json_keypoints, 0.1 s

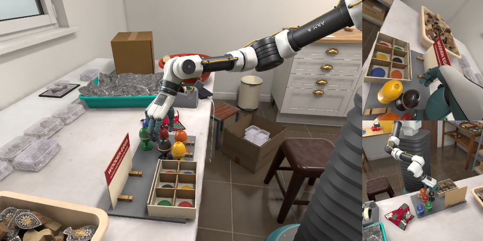R 459 -534 120, 0 0 -100, 94 34 0, 58, tips 15 10 124, 23 83 125, 6 84 125, -10 40 66, -22 39 60. Base. Camera 759 5 546, -49 -70 -52, -81 58 -2
{"arm": {"points": [458.2, -534.3, 239.7, 421.7, -547.3, 119.6, 495.4, -520.9, 119.9], "thumb": [14.9, 9.8, 123.9], "index": [23.4, 82.7, 125.4], "middle": [6.3, 83.6, 125.1], "ring": [-10.0, 39.7, 66.5], "little": [-21.5, 38.8, 59.8]}, "base": [0.0, 0.0, 0.000]}

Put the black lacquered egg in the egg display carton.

{"arm": {"points": [458.0, -534.2, 235.1, 421.5, -547.2, 115.0, 495.1, -520.8, 115.3], "thumb": [15.0, 9.9, 123.9], "index": [23.4, 83.0, 125.0], "middle": [6.2, 83.6, 125.0], "little": [-21.3, 38.8, 60.0]}, "base": [0.3, 0.0, 0.000]}
